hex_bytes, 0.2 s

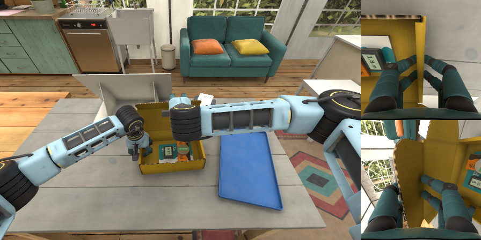R -6 361 421, -9 52 85, 5 85 -52, 3, tips 19 -11 131, 19 8 130, -19 8 130, -19 -12 131. L -155 564 372, -2 99 14, -100 0 -10, 3, tips 19 9 131, 19 -10 131, -19 -10 131, -19 9 130. Base. Head -6 46. Camera 1393, 1 71 70, 100 -1 0

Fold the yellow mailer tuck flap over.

7FA8A3820800800800C208007588078008A380E80089E80E80074B808800800800800800800FFF800800800800800800800800800800800800800800800800800
